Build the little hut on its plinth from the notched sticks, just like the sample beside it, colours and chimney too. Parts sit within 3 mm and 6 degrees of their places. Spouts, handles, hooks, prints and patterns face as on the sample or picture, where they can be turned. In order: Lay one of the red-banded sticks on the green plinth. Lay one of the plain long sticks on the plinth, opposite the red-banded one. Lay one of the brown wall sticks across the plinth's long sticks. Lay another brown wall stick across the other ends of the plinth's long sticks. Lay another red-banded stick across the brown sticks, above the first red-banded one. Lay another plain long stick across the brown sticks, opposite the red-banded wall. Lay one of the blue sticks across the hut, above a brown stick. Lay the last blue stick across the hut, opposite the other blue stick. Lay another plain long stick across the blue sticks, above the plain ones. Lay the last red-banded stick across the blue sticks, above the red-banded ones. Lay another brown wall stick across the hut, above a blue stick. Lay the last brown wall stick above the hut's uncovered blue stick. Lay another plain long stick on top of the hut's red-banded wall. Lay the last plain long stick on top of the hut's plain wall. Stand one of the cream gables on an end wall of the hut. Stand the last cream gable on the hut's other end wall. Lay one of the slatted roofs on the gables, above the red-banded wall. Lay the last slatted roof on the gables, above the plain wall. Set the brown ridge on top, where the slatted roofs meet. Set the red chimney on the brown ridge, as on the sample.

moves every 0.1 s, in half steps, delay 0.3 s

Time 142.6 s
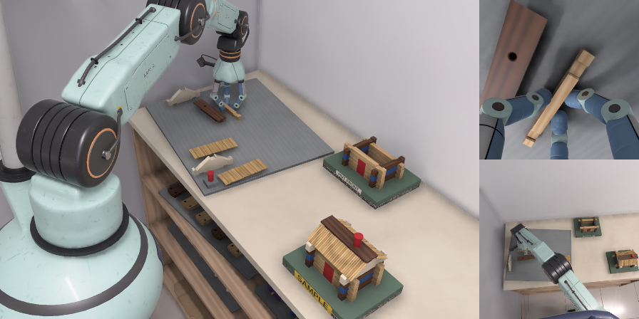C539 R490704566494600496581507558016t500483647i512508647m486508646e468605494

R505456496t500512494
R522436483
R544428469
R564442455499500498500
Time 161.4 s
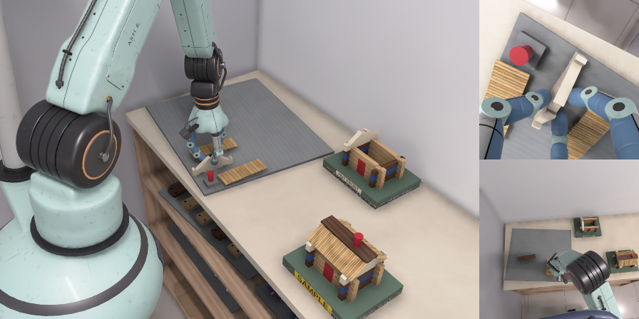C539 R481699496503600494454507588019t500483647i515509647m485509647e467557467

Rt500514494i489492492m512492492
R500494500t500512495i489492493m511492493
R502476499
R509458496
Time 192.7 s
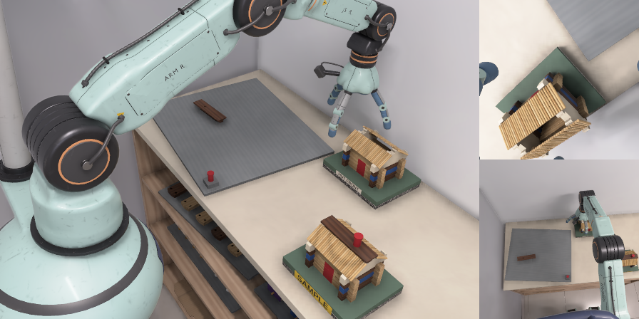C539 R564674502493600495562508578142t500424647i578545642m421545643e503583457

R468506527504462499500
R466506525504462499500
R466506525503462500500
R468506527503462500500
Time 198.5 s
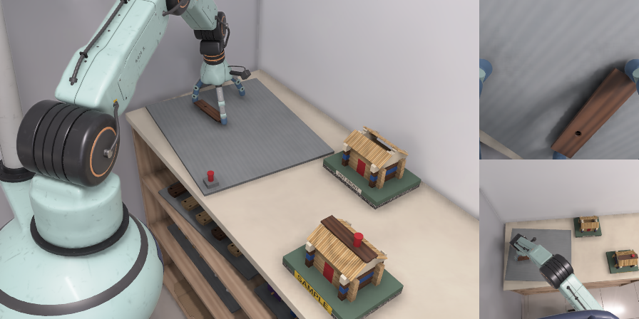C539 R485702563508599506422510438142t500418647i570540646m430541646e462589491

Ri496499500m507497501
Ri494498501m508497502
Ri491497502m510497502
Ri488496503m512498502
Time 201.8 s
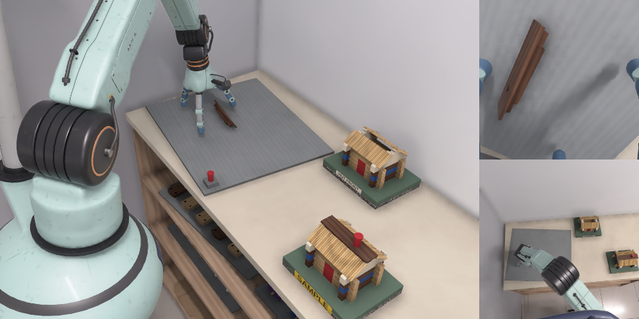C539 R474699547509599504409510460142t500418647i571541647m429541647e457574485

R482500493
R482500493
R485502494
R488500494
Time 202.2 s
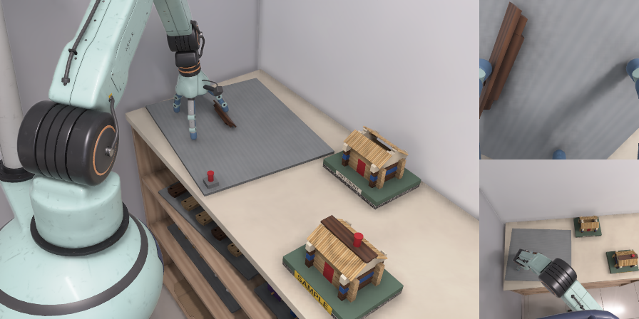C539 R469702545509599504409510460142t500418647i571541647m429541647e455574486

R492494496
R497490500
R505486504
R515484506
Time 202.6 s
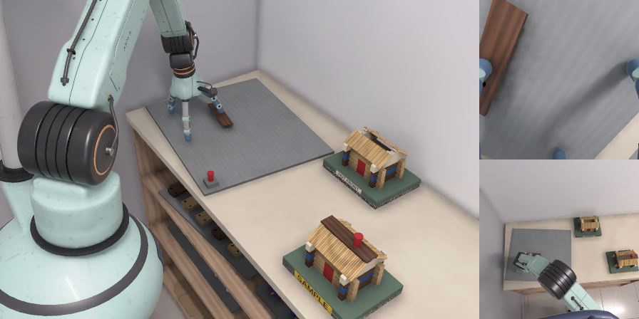C539 R466702544509599504409510460142t500418647i571541647m429541647e453573486

R532488513
R550492520
R565492526
R574490529
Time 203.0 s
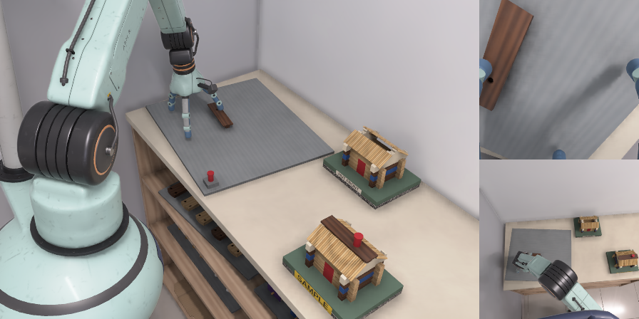C539 R467699544509599504409510460142t500418647i571541647m429541647e454572485

R577492532
R570492530
R558494524
R543494518
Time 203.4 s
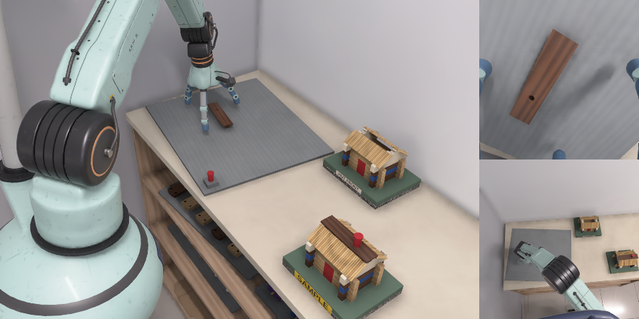C539 R480697550509600504409510460142t500418647i571541647m429541647e460576485

R522498509
hold
hold
R500508500500498500500
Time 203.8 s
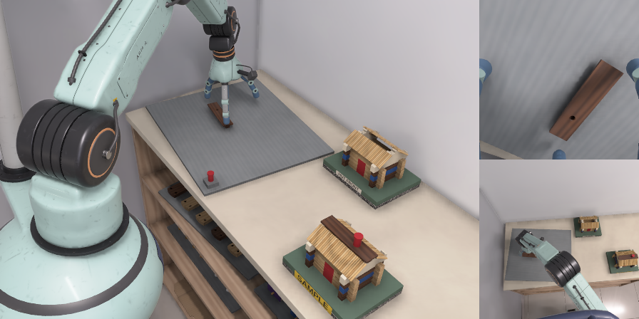C539 R493696555509600504409510460142t500418647i571541647m429541647e466582487

R500518500
R500526500
R500526500
R500520500
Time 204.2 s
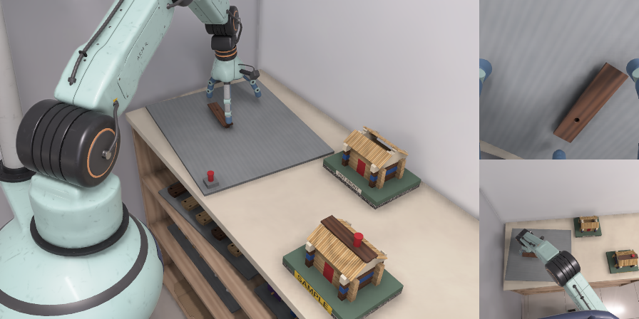C539 R493696556509600504409510459142t500418647i571541647m429541647e466583487

R500512500
hold
hold
R500500500
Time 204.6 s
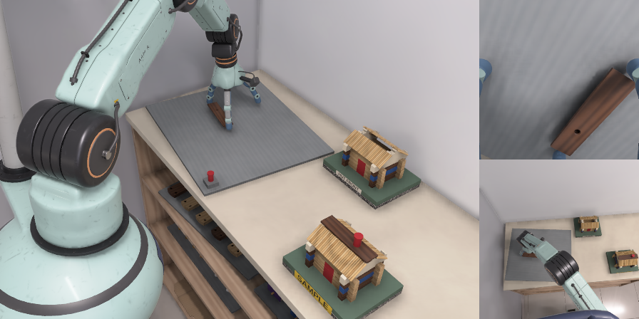C539 R493701556509600504409510459142t500418647i571541647m429541647e466586488

hold
Ri500500499m500500499
hold
Ri499500499m501500499
Ri497499500m503499500
Ri496498500m504498500
Ri496497501m504497501
Ri495497501m505497501
Ri493496502m507496502
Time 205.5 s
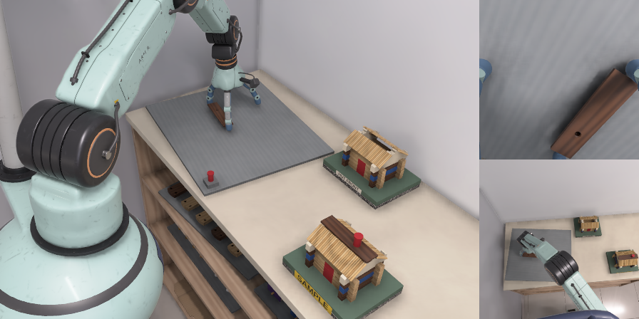C539 R493702556509600504409510459142t500418647i570540646m430541646e466586488

Ri491497502m509496502
Ri489498502m511497502
Ri487499503m514498503
Ri485500503m516499503
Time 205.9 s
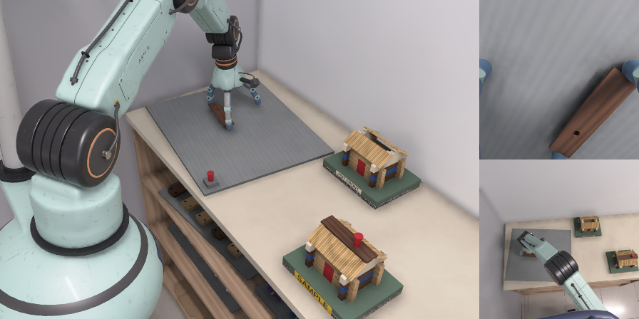C539 R493702556509600504409510459142t500418647i568538646m432538646e466586488

hold
R502496499
R502478499
R505458494500502500500i496498501m504500501
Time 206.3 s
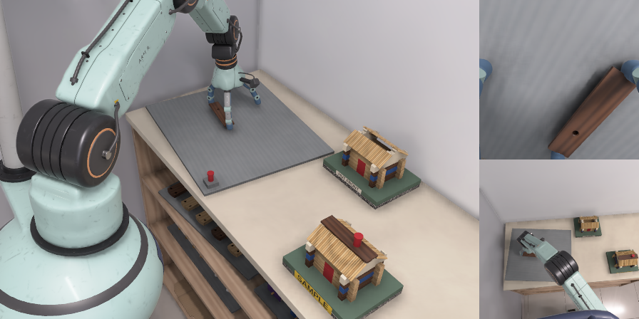C539 R493702556509600504409510459141t500418647i568538646m433537646e466586488

R525446476501512502500i493497502m506500502
R546442461501524502500i490496503m509500503
R548456457501532504500i487496503m512499503
R542474463501534504500i484497503m516498504
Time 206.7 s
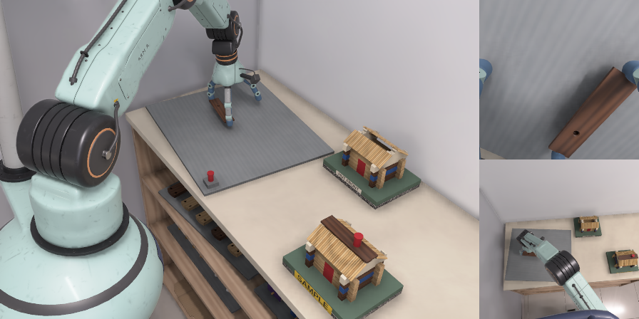C539 R494698555509600504409510460142t500418647i568538646m433537646e466583487

R536482468500536503500i483498503m517498504
R531486472501536502500
R531488472502536503500
R531490474501536504500
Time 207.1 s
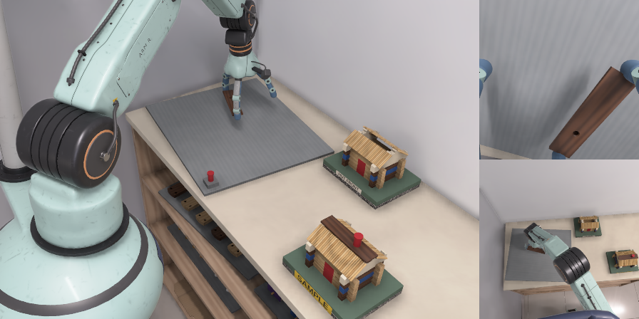C539 R504688547507600504402508481142t500418647i567536646m432539646e471575480

R531490474500538503500
R529490476501536502500
R528490474501536502500
R530490473500536503500
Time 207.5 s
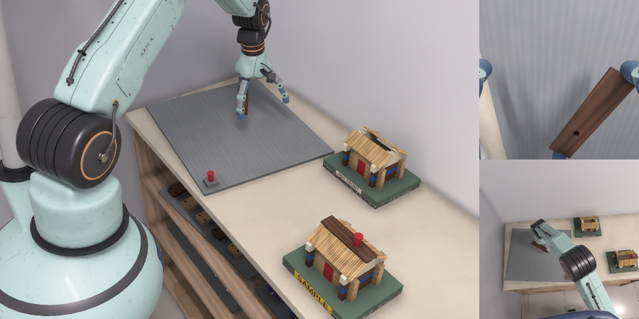C539 R510685541506600503401506508142t500418647i567537646m432539646e474572476

R531488474500536503500
R531490474500536503500
R530490473501536502500
R530490473501536502500
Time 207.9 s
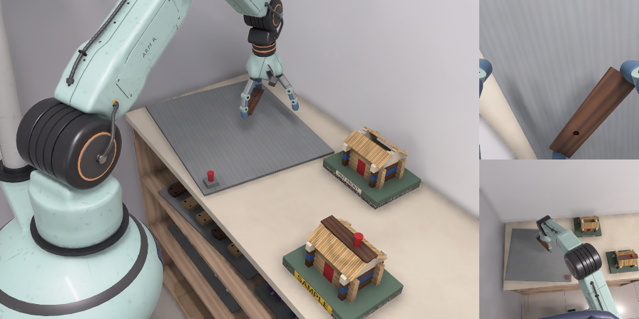C539 R517683535505600502407504536142t500418647i567537646m432539646e477571473

R528490474500536503500
R531490474500536503500
R531488474500536503500
R530488473501538502500
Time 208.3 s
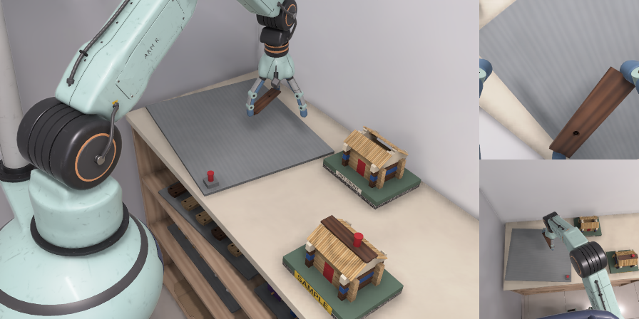C539 R523681530504600501420502560142t500418647i567537646m432539646e481569470

R530490473500536500500
R530490473498536501500
R529490476500536503500
R531490474500536503500
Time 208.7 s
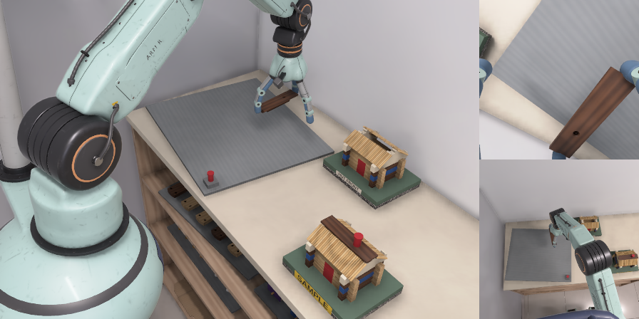C539 R530678524502600500440501580142t500418647i567537646m432539646e484569467

R530490473498536501500
R530490473498536501500
R529490476498536501500
R531490474498536501500
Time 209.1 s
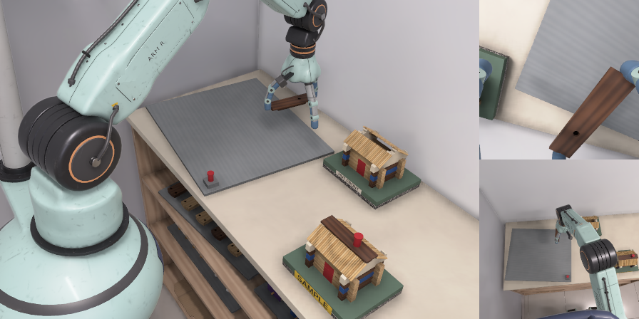C539 R537676519500600499463501593142t500418647i567537646m432539646e487569464

R530490473498536501500
R530488473498536501500
R529490476500536500500
R530490473498536501500
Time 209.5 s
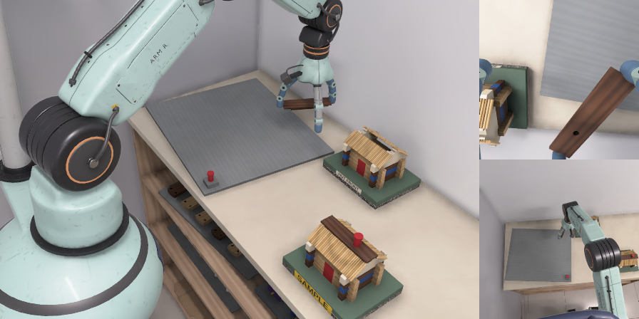C539 R543674513499600498490502600142t500418647i567537646m432539646e490569461

R530490473498536501500
R531490474498536501500
R531490474497536500500
R530490473497536500500
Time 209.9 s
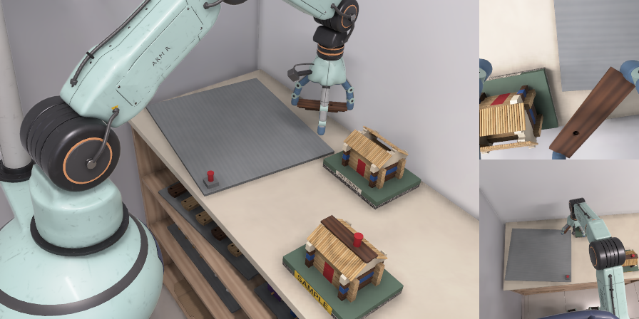C539 R550672507498600498518503598142t500418647i567537646m432539646e493570458

R530490473498536501500
R530490473498536501500
R531492472497538500500
R532494473497536500500
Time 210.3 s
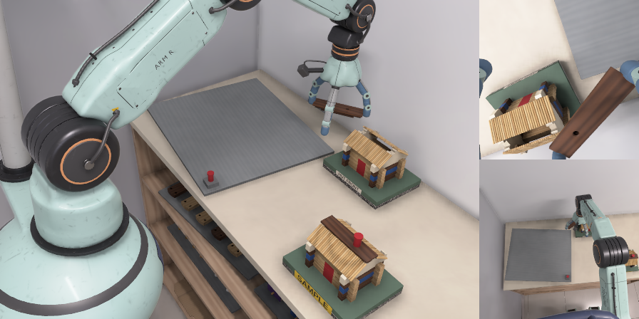C539 R556669501497600497544505589142t500418647i567537646m432539646e496571455

R536496468497536500500
R542502463497534500500
R543516460497530500500
R541530464498524501500
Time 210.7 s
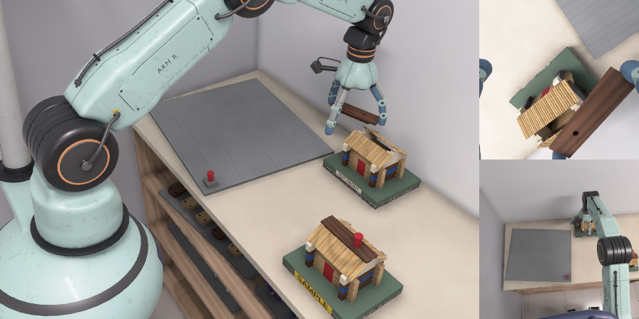C539 R563668496495600496567506574142t500418647i567537646m432539646e500573452

R528534477498514501500
R513530490
R502514499
hold
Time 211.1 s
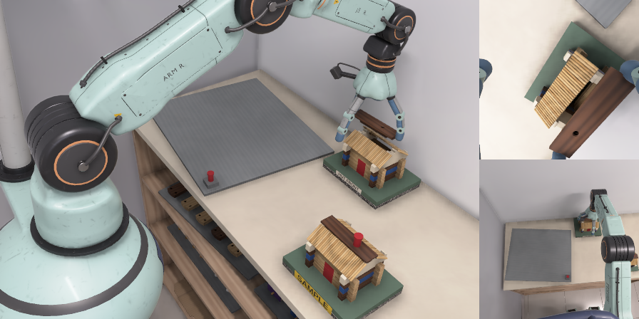C539 R572671488494600496582508556142t500418647i567537646m432539646e506579449

hold
R500500500
R500502500500502500500
R498504501497504500500
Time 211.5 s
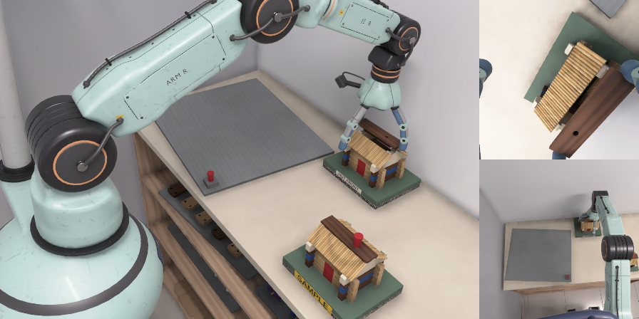C539 R574675487493600495583508554142t500418647i567537646m432539646e507582449

R498508501496506501500
R498510501
R498512501
R500512500
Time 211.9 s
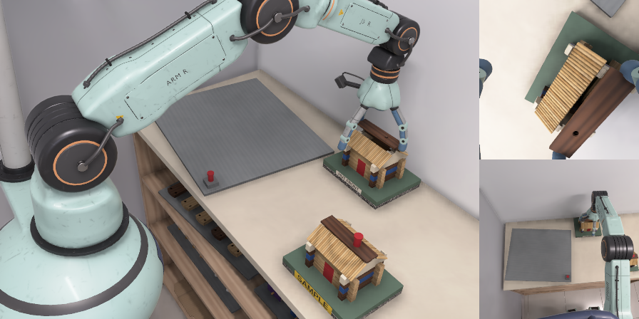C539 R574675487493600494585509553142t500418647i567537646m432539646e507582450

R499514498
R499514498
hold
hold
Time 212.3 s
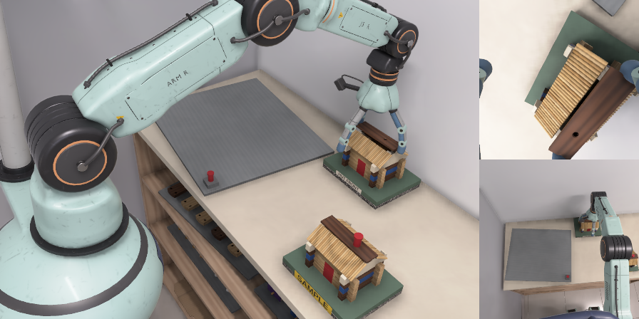C539 R574677487493600493585509552142t500418647i567537646m432539646e508584450

R500500500
hold
hold
hold
hold
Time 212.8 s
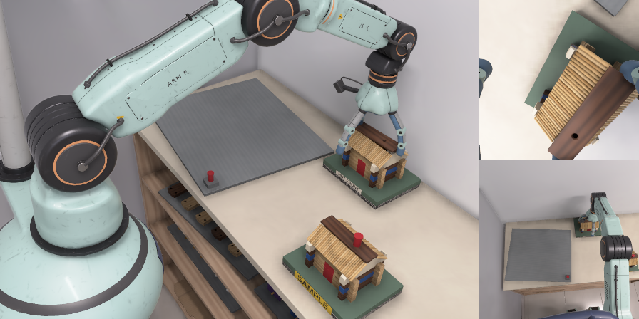C539 R573678487493600493585509552141t500418647i567537646m432539646e508584450

hold
R503498500
R503496500
hold
hold
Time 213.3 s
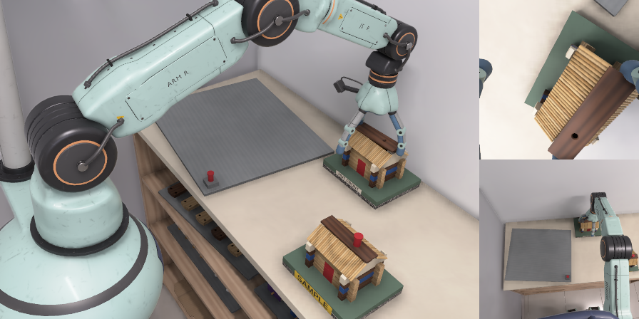C539 R573678487493600493585509552141t500418647i567537646m432539646e508584450

hold
R500498500499500506500
R501496502496500515500
R504496502496500521500
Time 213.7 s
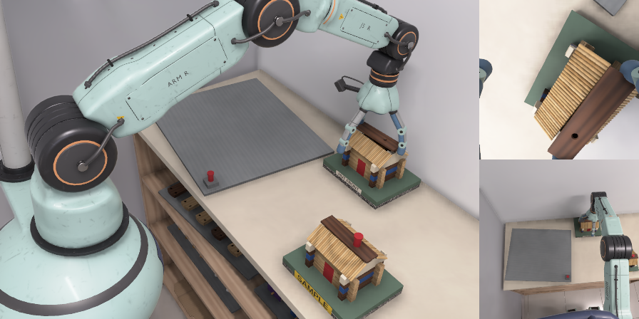C539 R574678487493600493585509552141t500418647i567537646m432539646e508584450

R504496502497500522500
R503498500498500517500
R500504500
R498508501
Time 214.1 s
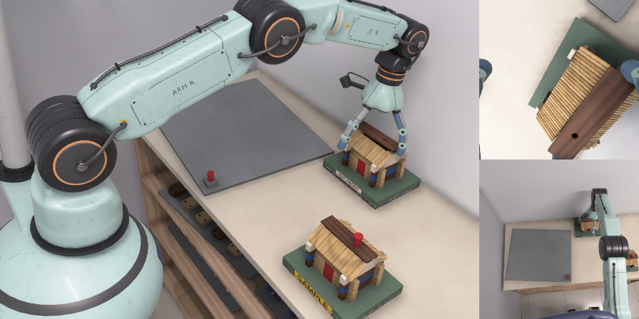C539 R574677487482598491583520551142t500418647i567537646m432539646e511592451

R497508500
R499508498
hold
R500500500498500501500
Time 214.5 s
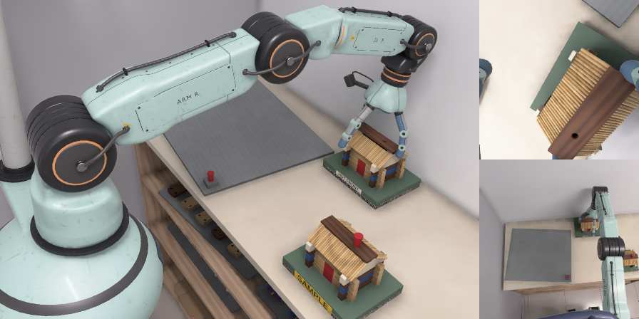C539 R574677487477597490582525551142t500418647i567537646m432539646e514602452

R500500500
hold
hold
Ri507504498m492505497
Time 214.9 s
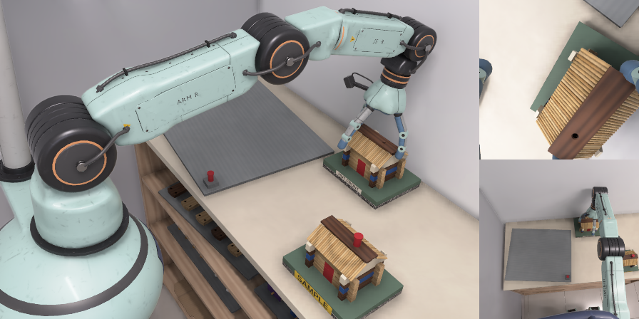C539 R574678487476597490582526551142t500418647i567537646m432539646e514603452

Ri509505497m490506495
Ri510506496m487507494
Ri508505497
Ri503503499m497501499
Ri501502500m501500501
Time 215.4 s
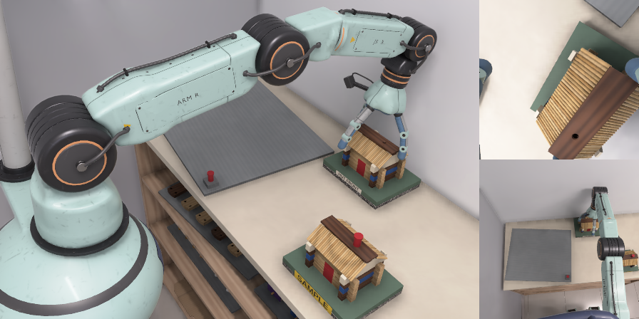C539 R574678487476597490582526551142t500418647i573540644m426543644e514603452

Ri500501500m502499502
hold
Ri500501500
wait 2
R500478500t500512500i482490504m518490504
